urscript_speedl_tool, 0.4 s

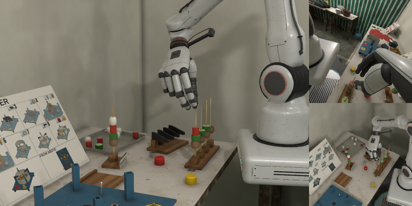R 124 297 1390, 27 96 -11, -39 1 -92, 22, tips 21 45 176, 34 88 178, 9 88 178, -14 57 94, -30 56 85. Base. Camera 522, 0 21 98, 100 0 0

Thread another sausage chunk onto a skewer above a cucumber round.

speedl(in_tool([-0.205, -0.028, -0.064, -0.04, 0.01, 0.22]), a=5)
rq_move(214)
set_thumb([0.000, 0.000, 0.000])
set_index([0.000, 0.000, 0.000])
set_middle([0.000, 0.000, 0.000])
set_ring([0.000, 0.000, 0.000])
set_little([0.000, 0.000, 0.000])
set_base([0.000, 0.000, 0.000])
